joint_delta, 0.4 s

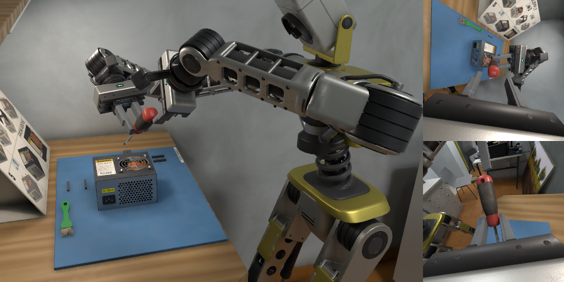R joints 68 35 -46 82 119 -86 126, 477 -71 249, -18 84 -51, 98 20 -2, 26. L joints 115 44 -94 99 -48 54 47, 459 32 329, 14 -75 -64, -13 -66 74, 52. Torso joints 417. Base. Camera 705 833 612, -38 -84 -40, -91 40 2

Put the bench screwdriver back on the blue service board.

R499503502500501500498474 L501496500499499499502500 B500500541
